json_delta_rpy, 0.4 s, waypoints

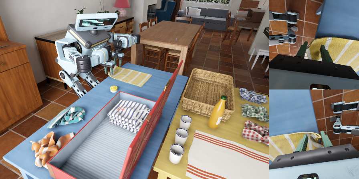R 359 -97 43, 4 6 -100, -100 -1 -4, 44. L 338 97 45, 5 -8 -100, 100 0 5, 44. Base. Camera 1126 -1226 740, -34 77 -54, 90 43 4

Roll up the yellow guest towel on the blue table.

{"right": {"position": {"x": -18.8, "y": -11.5, "z": 48.1}, "rotation": {"roll": 3.9, "pitch": 2.7, "yaw": 0.2}}, "left": {"position": {"x": -1.9, "y": 16.3, "z": 47.3}, "rotation": {"roll": -3.6, "pitch": 2.8, "yaw": -0.4}}}
